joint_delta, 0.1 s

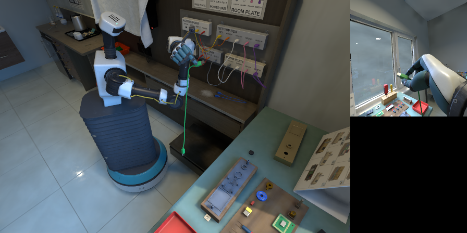R joints 75 15 105 -77 -87 50, 417 -475 1287, 37 -85 -37, -51 -52 69, 2, tips 17 34 124, 16 56 126, 7 45 64, -10 43 57, -22 41 52. Torso joints 203. Base. Camera 207 -1123 1643, 12 72 -68, 97 -23 -7

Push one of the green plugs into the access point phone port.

R500500500500500500498t499508498i501492497m500500500r500499500l500500500 B500500500
